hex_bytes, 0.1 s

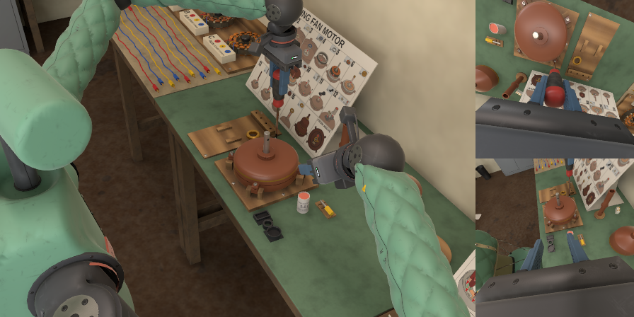R 152 719 825, -34 64 69, 90 0 44, 46. L 97 744 1150, 0 100 0, -50 0 87, 29. Camera 963, 0 65 76, 100 1 0

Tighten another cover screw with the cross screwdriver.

8017F87FA80080080093F8057FB7F8802801564FFF
